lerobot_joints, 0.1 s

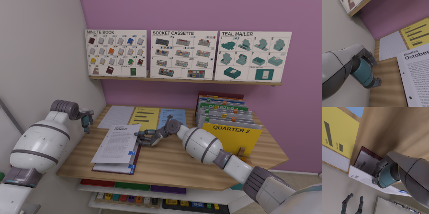R joints 34 38 -28 85 89 -53 126, 762 -187 94, 52 85 8, 0 10 -100, 0, tips 21 49 153, 34 67 154, 8 68 153. L joints 60 14 -37 72 25 -69 19, 896 65 157, 6 -2 -100, -98 20 -6, 52, tips 21 -22 153, 30 -94 154, 6 -95 154. Torso joints 556. Base. Head -26 34. Camera 125 -39 735, 75 -36 -56, -44 -90 0
{"right_j1.pos": 33.8, "right_j2.pos": 37.8, "right_j3.pos": -28.1, "right_j4.pos": 84.9, "right_j5.pos": 89.0, "right_j6.pos": -52.5, "right_j7.pos": 125.7, "right_grip.pos": 0, "right_thumb_x.pos": 20.7, "right_thumb_y.pos": 49.5, "right_thumb_z.pos": 152.9, "right_index_x.pos": 33.9, "right_index_y.pos": 66.6, "right_index_z.pos": 153.8, "right_middle_x.pos": 8.3, "right_middle_y.pos": 67.9, "right_middle_z.pos": 153.5, "left_j1.pos": 59.6, "left_j2.pos": 14.2, "left_j3.pos": -36.8, "left_j4.pos": 72.1, "left_j5.pos": 25.1, "left_j6.pos": -69.0, "left_j7.pos": 19.3, "left_grip.pos": 43, "left_thumb_x.pos": 21.4, "left_thumb_y.pos": -22.1, "left_thumb_z.pos": 153.2, "left_index_x.pos": 29.7, "left_index_y.pos": -94.0, "left_index_z.pos": 154.3, "left_middle_x.pos": 5.5, "left_middle_y.pos": -94.5, "left_middle_z.pos": 154.0, "t1.pos": 555.8, "forward.pos": 0.0, "left.pos": 0.0, "turn_left.pos": 0.0, "pan.pos": -25.9, "tilt.pos": 34.0}

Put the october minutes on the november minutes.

{"right_j1.pos": 33.7, "right_j2.pos": 37.2, "right_j3.pos": -28.0, "right_j4.pos": 84.3, "right_j5.pos": 89.2, "right_j6.pos": -52.2, "right_j7.pos": 124.9, "right_grip.pos": 0, "right_thumb_x.pos": 24.2, "right_thumb_y.pos": 76.4, "right_thumb_z.pos": 141.3, "right_index_x.pos": 31.6, "right_index_y.pos": 56.7, "right_index_z.pos": 149.8, "right_middle_x.pos": 7.4, "right_middle_y.pos": 55.2, "right_middle_z.pos": 147.1, "left_j1.pos": 59.5, "left_j2.pos": 14.2, "left_j3.pos": -36.8, "left_j4.pos": 72.2, "left_j5.pos": 25.1, "left_j6.pos": -69.0, "left_j7.pos": 19.3, "left_grip.pos": 44, "left_thumb_x.pos": 21.2, "left_thumb_y.pos": -22.1, "left_thumb_z.pos": 153.1, "left_index_x.pos": 29.6, "left_index_y.pos": -94.0, "left_index_z.pos": 154.3, "left_middle_x.pos": 5.8, "left_middle_y.pos": -94.1, "left_middle_z.pos": 154.5, "t1.pos": 555.9, "forward.pos": 0.0, "left.pos": 0.0, "turn_left.pos": 0.0, "pan.pos": -25.9, "tilt.pos": 34.0}
